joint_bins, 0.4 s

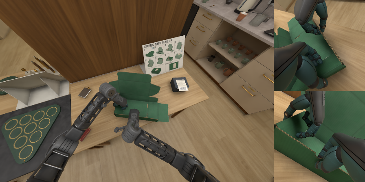R joints 11 9 -59 114 -24 -94 61, 398 27 837, 9 -1 -100, 99 -12 9, 0, tips 14 40 124, 17 51 124, 5 52 125, -13 52 122. L joints 28 23 -35 99 50 -99 -55, 471 135 840, 4 34 -94, 10 93 35, 44, tips 15 -18 125, 24 -75 125, 6 -78 125, -10 -40 66. Torso joints 358. Base. Head 0 60. Camera 227 0 1505, 50 0 -87, 0 -100 0

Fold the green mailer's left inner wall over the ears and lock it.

128 128 128 128 128 128 128 0 128 128 128 128 128 128 128 128 128 128 128 128 127 126 128 121 123 130 121 70 128 124 127 127 129 127 128 132 127 128 128 127 128 128 128 128 128 128
